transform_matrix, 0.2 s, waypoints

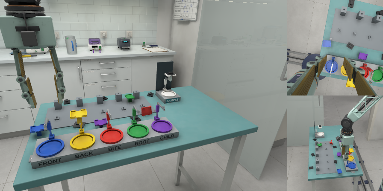R 443 -247 163, -1 -1 -100, 7 -100 1, 65. Base. Camera -153 -353 411, 85 -33 -41, -35 -94 2
matrix: 0.998 0.066 -0.006 0.443 0.066 -0.998 -0.014 -0.247 -0.006 0.013 -1.000 0.163; gripper: 0.065
base: 0.000 0.000 0.000

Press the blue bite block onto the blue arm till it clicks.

matrix: 0.995 0.101 0.002 0.471 0.101 -0.995 0.010 -0.216 0.003 -0.009 -1.000 0.132
